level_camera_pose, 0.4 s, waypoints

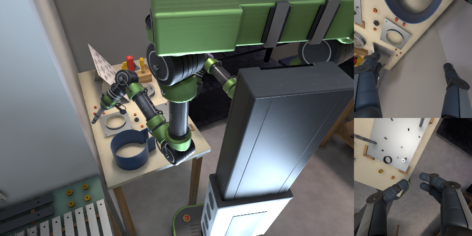R 92 849 1007, -5 99 9, 55 -5 83, 24, tips 0 -19 144, 12 21 145, -12 21 145. L -326 755 788, -38 87 32, -59 4 -80, 126, tips 0 75 145, 12 -74 147, -12 -74 147. Base. Camera 1867, 0 71 70, 100 -1 0
R523712502495599509555495583024t500500500i500500500m500500500 L419689447462587532441504420126t500500500i500500500m500500500 B500500500

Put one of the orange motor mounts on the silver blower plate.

R520707477499600501584500555030t500496502i500502501m500502501 L419671456451577541426489433126
